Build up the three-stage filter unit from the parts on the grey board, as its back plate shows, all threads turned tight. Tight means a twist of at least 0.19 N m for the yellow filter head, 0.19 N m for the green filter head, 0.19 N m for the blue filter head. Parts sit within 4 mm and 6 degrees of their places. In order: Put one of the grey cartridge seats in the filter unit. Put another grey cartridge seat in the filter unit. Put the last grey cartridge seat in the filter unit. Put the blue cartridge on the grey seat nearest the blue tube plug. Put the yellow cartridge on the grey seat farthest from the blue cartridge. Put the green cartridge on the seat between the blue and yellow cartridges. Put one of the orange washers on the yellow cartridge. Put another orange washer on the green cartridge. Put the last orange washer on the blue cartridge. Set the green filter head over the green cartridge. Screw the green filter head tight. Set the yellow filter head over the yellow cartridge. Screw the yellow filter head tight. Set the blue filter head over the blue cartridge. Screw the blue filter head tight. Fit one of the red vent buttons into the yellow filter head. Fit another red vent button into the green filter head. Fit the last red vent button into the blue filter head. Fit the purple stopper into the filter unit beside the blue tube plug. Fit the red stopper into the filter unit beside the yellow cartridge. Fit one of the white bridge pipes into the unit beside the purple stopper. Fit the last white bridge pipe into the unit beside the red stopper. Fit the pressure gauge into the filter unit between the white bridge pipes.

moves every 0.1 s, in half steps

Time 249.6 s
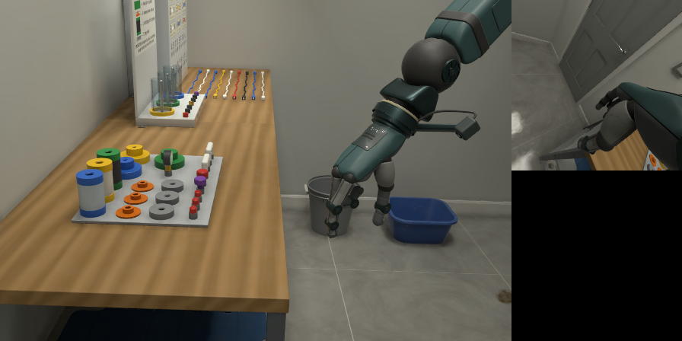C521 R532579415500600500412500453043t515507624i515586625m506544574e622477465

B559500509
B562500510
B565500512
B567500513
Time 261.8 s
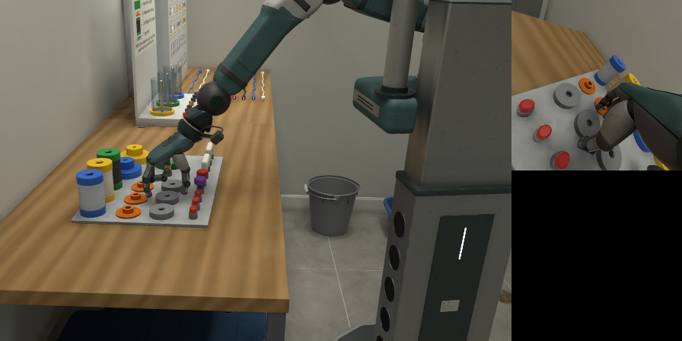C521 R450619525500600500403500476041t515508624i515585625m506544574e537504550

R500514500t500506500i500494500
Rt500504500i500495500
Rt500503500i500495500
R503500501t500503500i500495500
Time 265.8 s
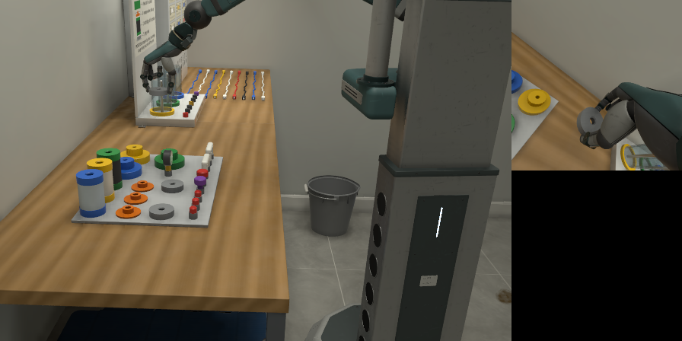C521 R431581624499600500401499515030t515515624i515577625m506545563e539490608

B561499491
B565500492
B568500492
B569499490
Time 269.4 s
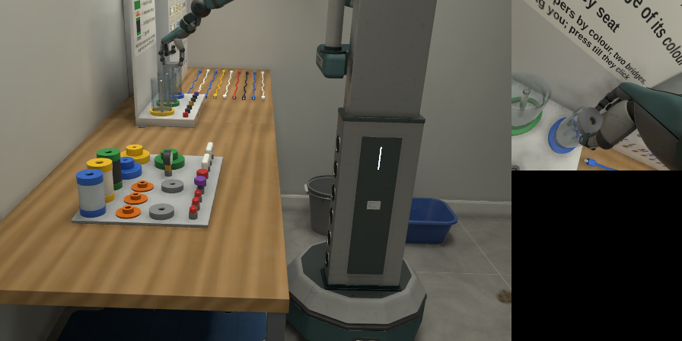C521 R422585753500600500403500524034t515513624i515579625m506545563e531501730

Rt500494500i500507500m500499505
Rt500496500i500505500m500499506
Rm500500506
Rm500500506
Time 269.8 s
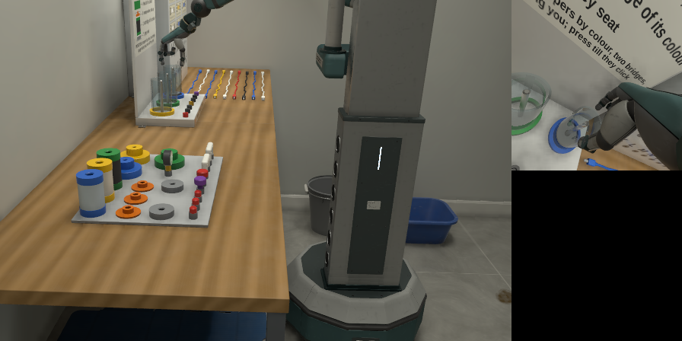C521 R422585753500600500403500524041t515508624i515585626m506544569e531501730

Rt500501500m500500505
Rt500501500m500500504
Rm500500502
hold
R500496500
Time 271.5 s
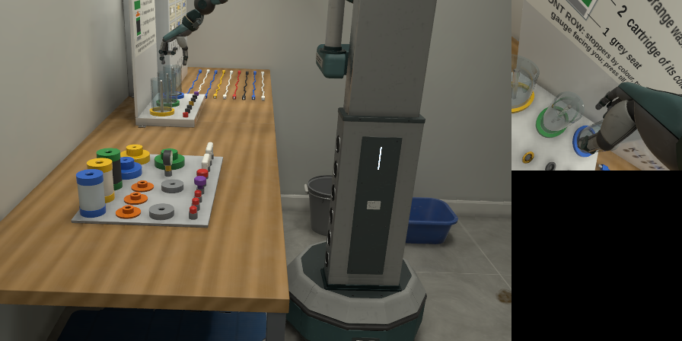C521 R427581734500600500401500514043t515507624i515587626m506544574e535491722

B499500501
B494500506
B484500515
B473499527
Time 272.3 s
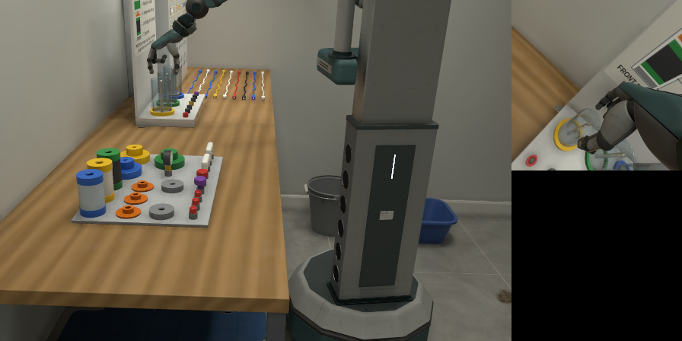C521 R424581683500600500400500498043t515507624i515587626m506544574e533491688

B436497560
R503498498 B435496563
B435496564
R502500499 B438496559
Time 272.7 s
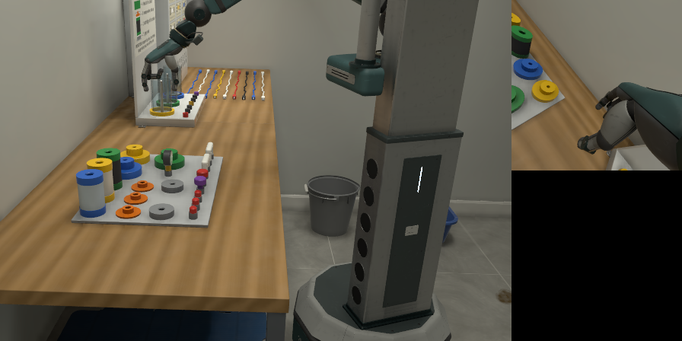C521 R433581619500600500402500479043t515507624i515587626m506544574e539491646

R501500502500500500500 B443497554
B449497548
B457498541
R501498502 B466498532
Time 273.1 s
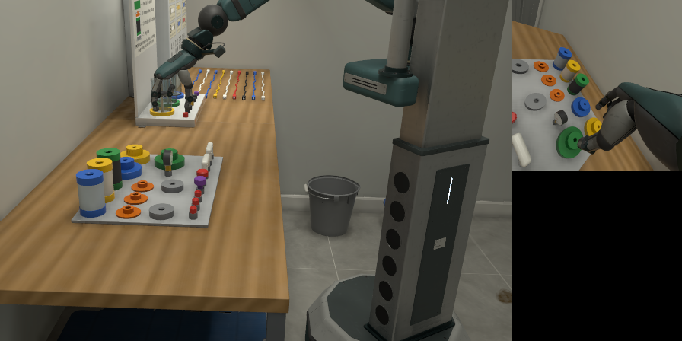C521 R449581571500600500407500464043t515507624i515587626m506544574e549491613

B477499521
R499500506 B489499510
R497500507 B502499508
B516500521
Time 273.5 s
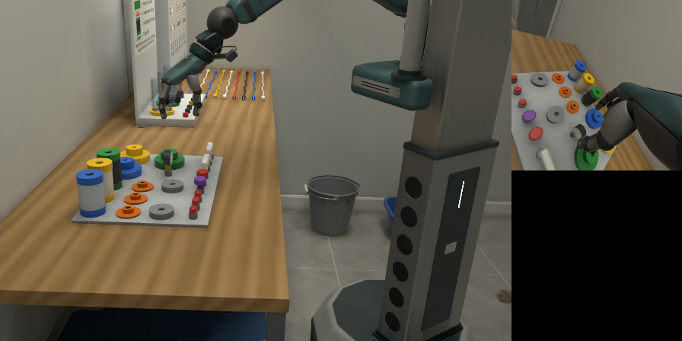C521 R454581559500600500408500461043t515507624i515587626m506544574e553491605

R499500498 B531500541
B541502557
R500502500 B546502565
B545502561
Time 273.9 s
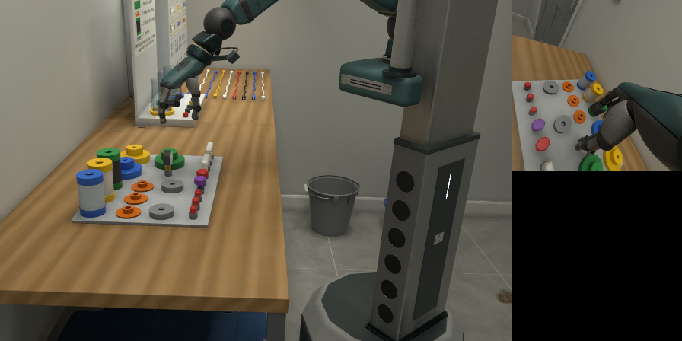C521 R455581548500600500415500448043t515507624i515587626m506544574e546491608

B538502552
R500498500 B527501538
R502498499 B512501518
hold
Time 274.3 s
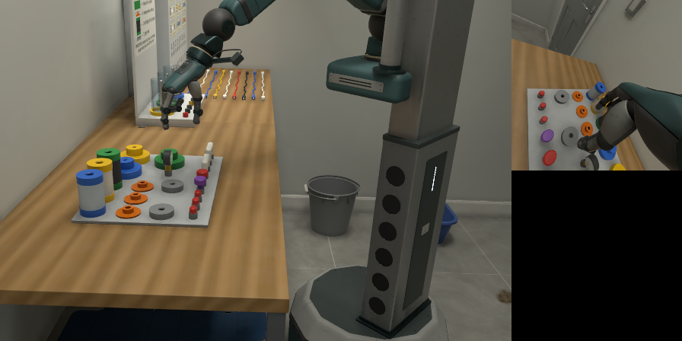C521 R458581539500600500421500438043t515507624i515587626m506544574e542491609

R501498502
R499500503
hold
hold
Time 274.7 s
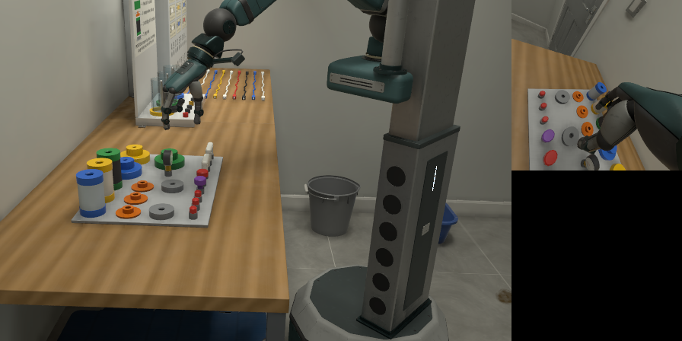C521 R458581540500600500421500439043t515507624i515587626m506544574e542491609

hold
hold
hold
R497504502
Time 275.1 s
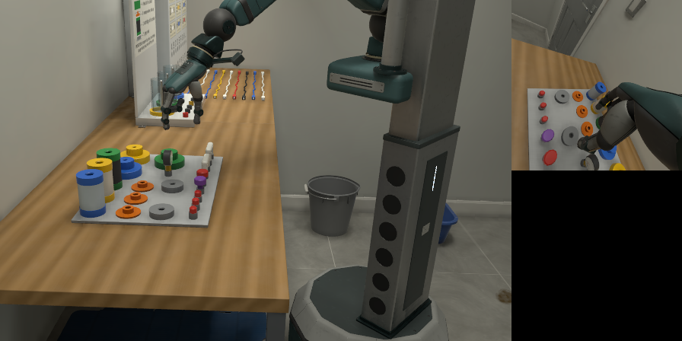C521 R458581540500600500421500439043t515507624i515587626m506544574e542491609

R492514503500502500500
R486546505
R482576505500502500500
R480594506500504500500
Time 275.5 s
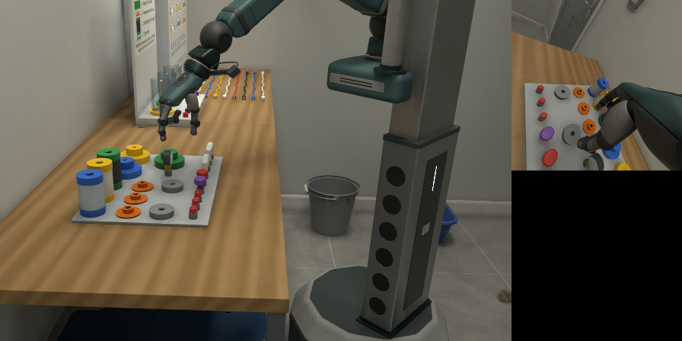C521 R455591541500600500420500440043t515507624i515587626m506544574e539497608

R480596506
R483584507
R487570506498502501500
R491548504
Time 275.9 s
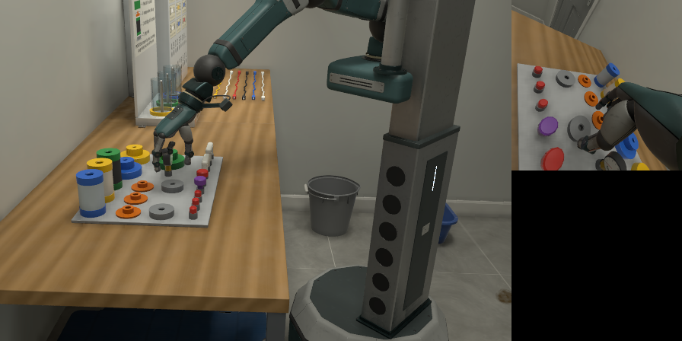C521 R451610542500600500419500441043t515507624i515587626m506544574e534511606

R495530503
R498514501500500500500
hold
hold
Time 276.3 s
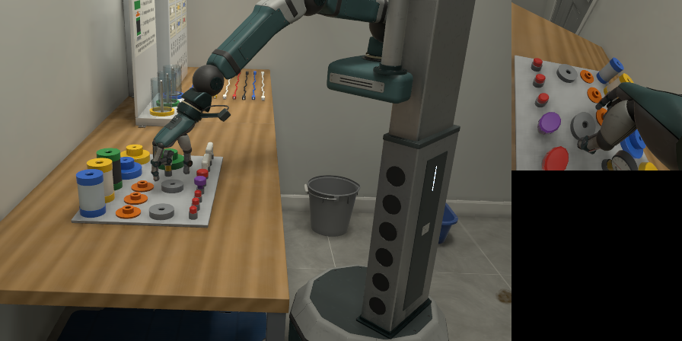C521 R451614542500600500419500442043t515507624i515587626m506544574e533514605

R501500502
hold
R498510501
R498520501
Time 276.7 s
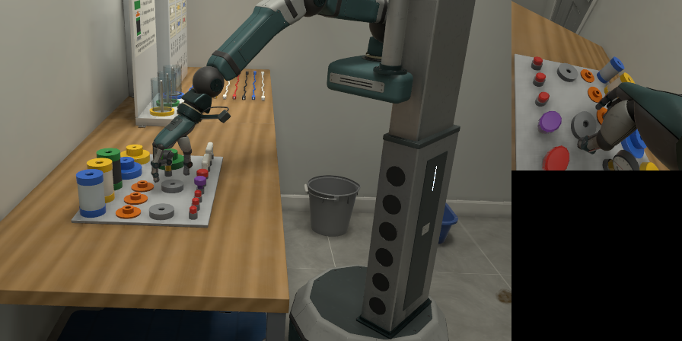C521 R450615542500600500419500442043t515507624i515587626m506544574e532515605

R500526500
R501524502t500504500i500496500
R500518500
R500514500t500504500i500496500
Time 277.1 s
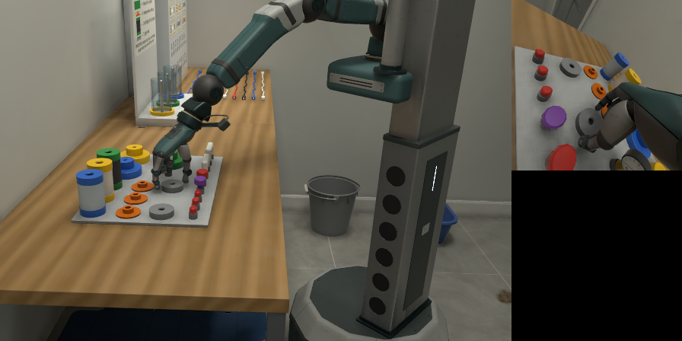C521 R450620542500600500419500442038t515510624i515584626m506544574e532519605

Rt500504500i500495500
Ri500495500
Rt500503500i500495500
R500500500t500503500i500495500
Rt501500500i500499500
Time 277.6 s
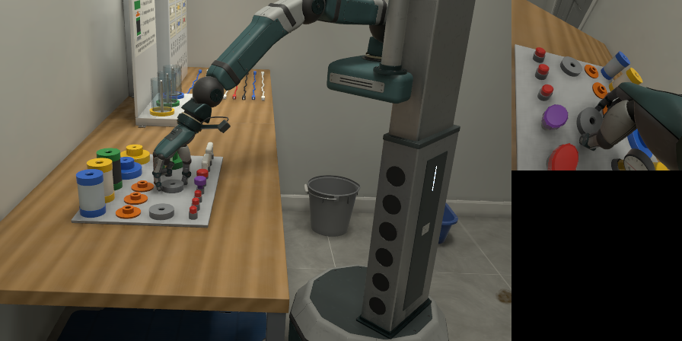C521 R450621542500600500419500442033t515513625i515578626m506544574e532520605

Rt501506499i501494499m500500499
Rt501513498i501488498m500500497
Rt500516498i501485498
R501496502m500500497
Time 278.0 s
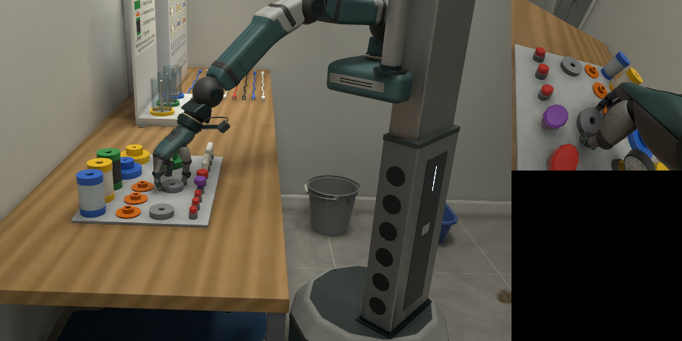C521 R450621542500600500419500442031t515514624i515577625m506544572e532520605

R501478502t501517498i502483497m500500497
R499454503t501517498m500500497
R500428510500502500500m500500497
R498412526500504500500
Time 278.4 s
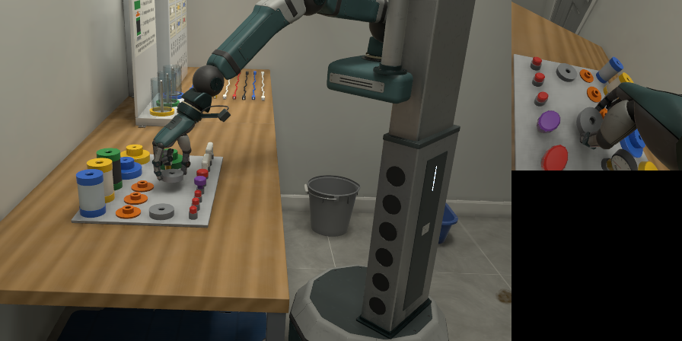C521 R450612543500600500418500442030t515515624i515577625m506544568e533512606

R490418560500508500500m500500497
R486436592500512500500
R482456615500516500500m500500497
R479470626500520500500
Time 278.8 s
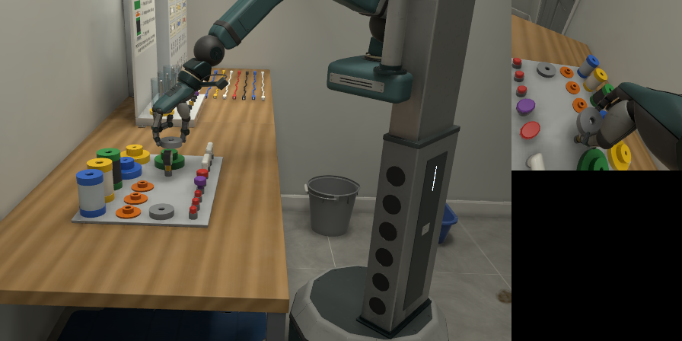C521 R448597561499600500414499450030t515515624i515577625m506544565e534495616

R480478630502520499500
R480480630502520499500m500501499
R477482632502522499500
R478482634502522499500
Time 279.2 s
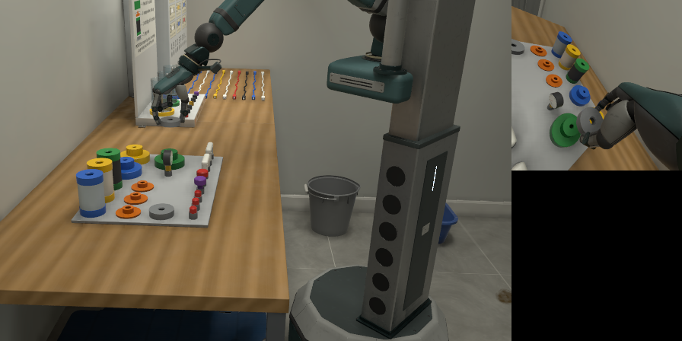C521 R443593589499600500407499464031t515515624i515577625m506545563e534486628

R478480631502522499500
R478480634500522500500
R478482634500522500500
R478480634500522500500
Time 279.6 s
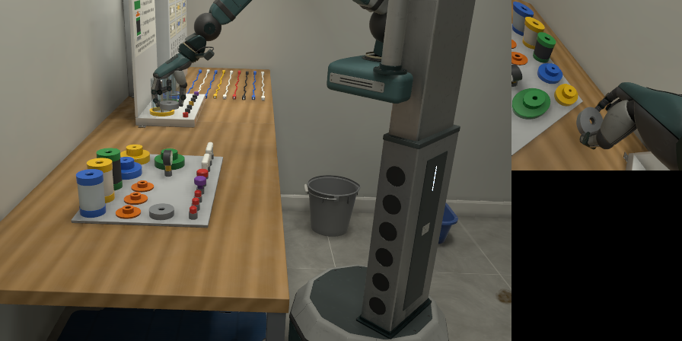C521 R439589617500600500402500480031t515515624i515577625m506545563e534482640

R478480634500522500500
R478480634500522500500
R480480633502522499500
R481480635500522500500
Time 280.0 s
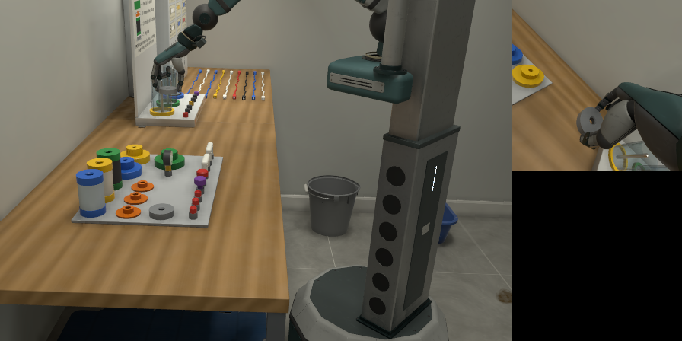C521 R434584645500600500400500498031t515515624i515577625m506545563e534480652

R481482635500522500500
R481484635500522500500
R481488635500520500500
R481490635501520502500
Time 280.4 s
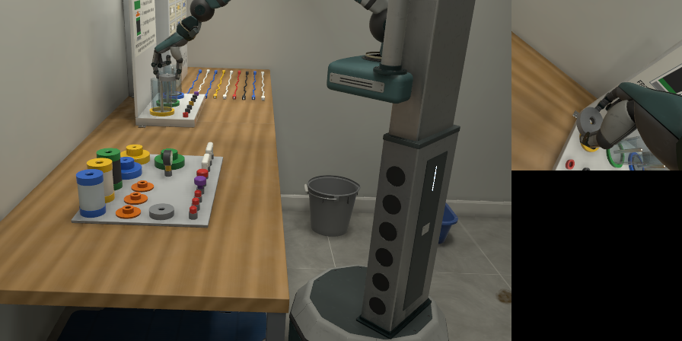C521 R430581674500600500401500514031t515515624i515577625m506545563e533482663

R479496636501520502500
R481500635500520500500
R482502629500518500500
R483502621501516502500
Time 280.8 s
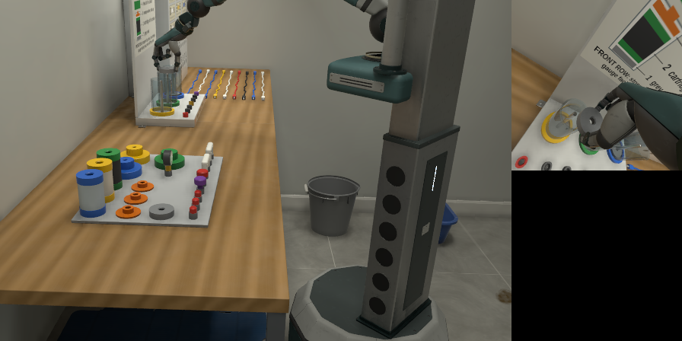C521 R425580702500600500404500529031t515515624i515577625m506545563e530490675

R486502604501514502500
R488504586500510500500
R493506561500508500500
R496506539
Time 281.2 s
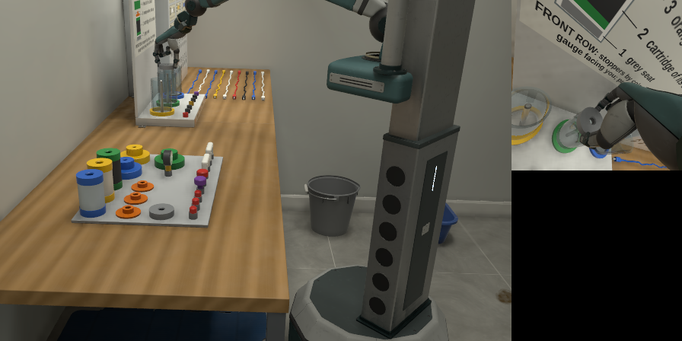C521 R422582721500600500407501537031t515515624i515577625m506545563e528499683

R498502518501502502500
R500500507
hold
hold
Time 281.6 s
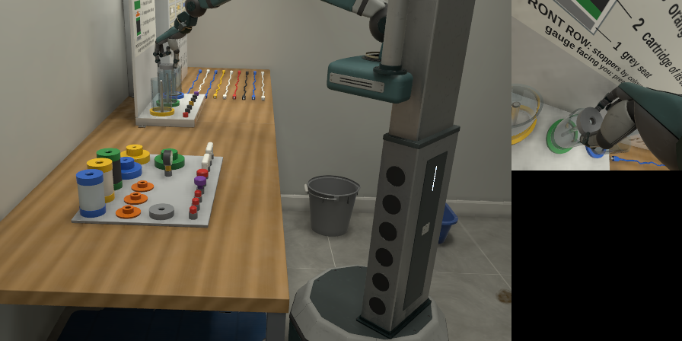C521 R422582723500600500408500538031t515515624i515577625m506545563e528501684

R500508500
R499516498
R499518498
R500514500t501513498i501488498
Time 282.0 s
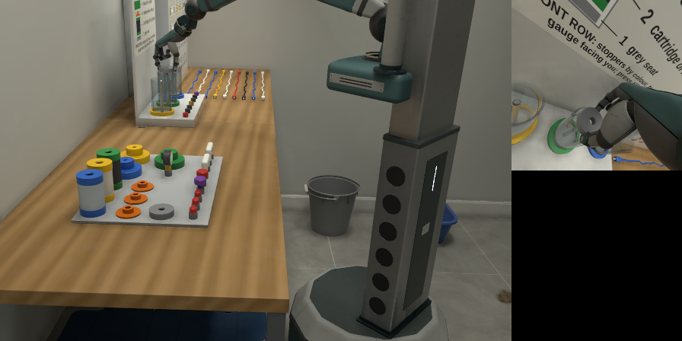C521 R422585723500600500408500538031t515515624i515577625m506545563e527502684

Rt500504500i500496500
R500502500t500499500i500501500
Rt500497500i500503500
Rt500495500i500505500
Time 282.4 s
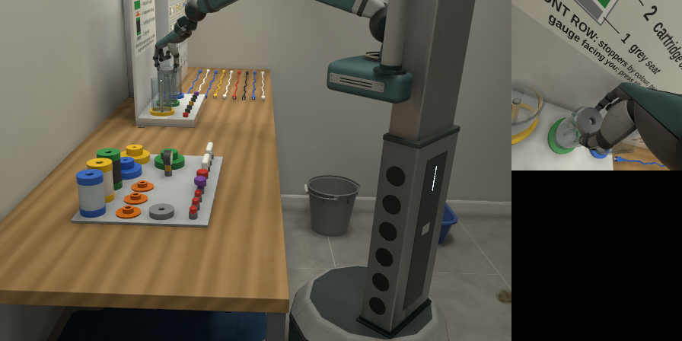C521 R422586723500600500408500538035t515512624i515579626m506545563e527503684

Rt500494500i500507500m500499505
Rt500497500i500505500m500498507
Rm500498508
Rm500500506
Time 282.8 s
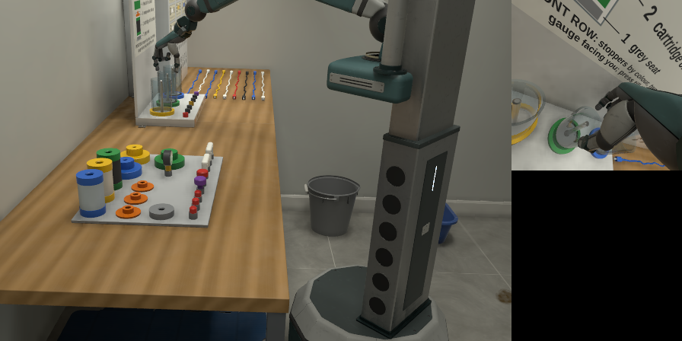C521 R422586723500600500408500538040t515508624i515585626m506543571e527503684

Rm500501504
hold
hold
R502480499m500500501
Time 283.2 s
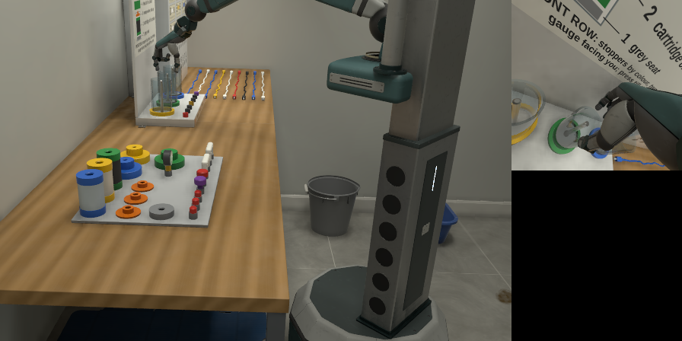C521 R422585723500600500408500538041t515508624i515585626m506544574e527503684

R506462498t500498500i500502500
R532464493
R561482487499502498500
R587502482
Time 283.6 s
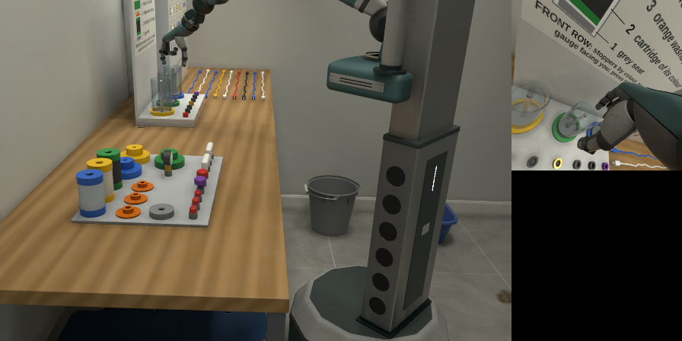C521 R431580721500600500408500539043t515507624i515587626m506544574e532492682

R597518479500502500500
R589530481500502500500
R569536484499502498500
R543534492499502498500
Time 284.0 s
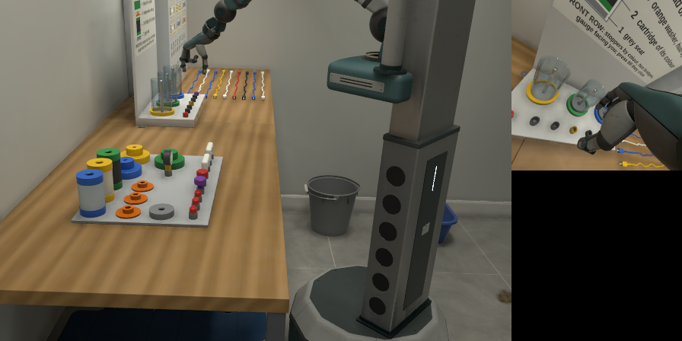C521 R448586717500600500409499541043t515507624i515587626m506544574e540480680

R525526497
R513516498
hold
hold
hold
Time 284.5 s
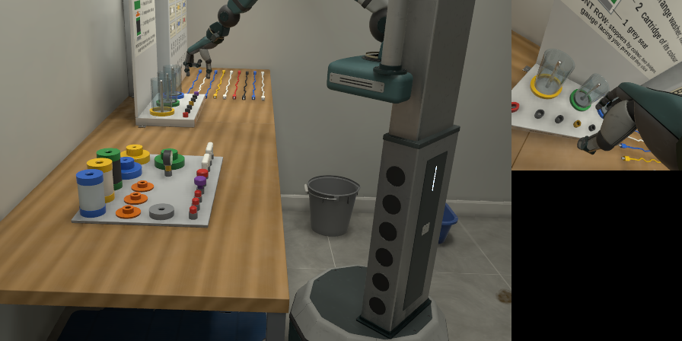C521 R450589717500600500409500541043t515507624i515587626m506544574e540480681

B497500503
B489500513
B478499529
R502496496 B467498549
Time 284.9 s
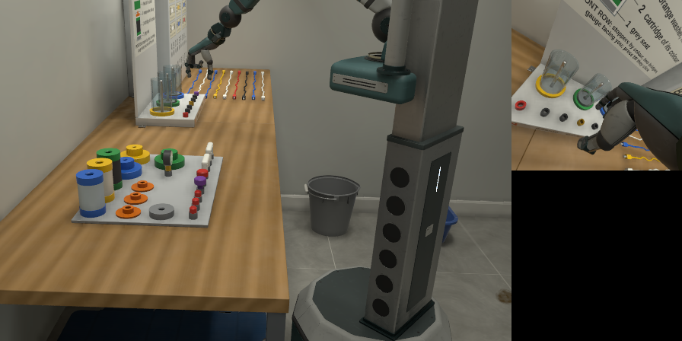C521 R452589712500600500408500540043t515507624i515587626m506544574e543480676

R500496493 B457497565
B449496573
R503498498 B444494580
B440493583
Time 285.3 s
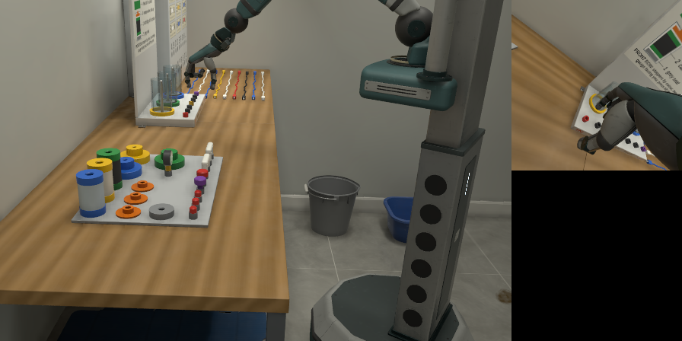C521 R458589666500600500402500521043t515507624i515587626m506544574e554480649

B438493581
B439493577
B442493572
B447494564
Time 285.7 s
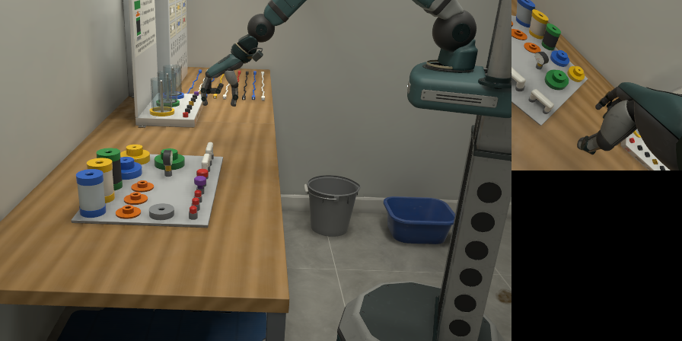C521 R478589612500600500400500498043t515507624i515587626m506544574e575480618

R499500503 B455495551
B464496539
B474497526
R497502502 B485497513
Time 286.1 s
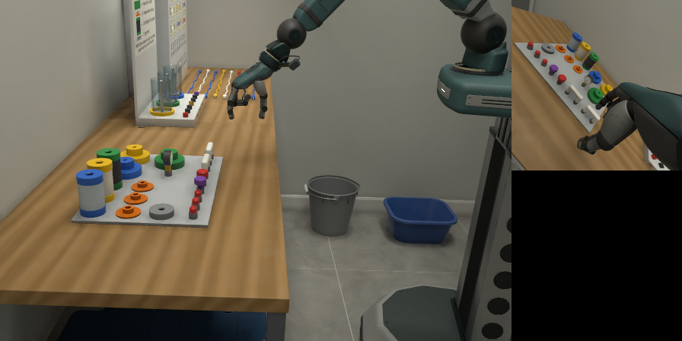C521 R496588584500600500401500484043t515507624i515587626m506544574e591480603

B498497505
R497502502 B510497508
B522498522
R498502497 B533499540
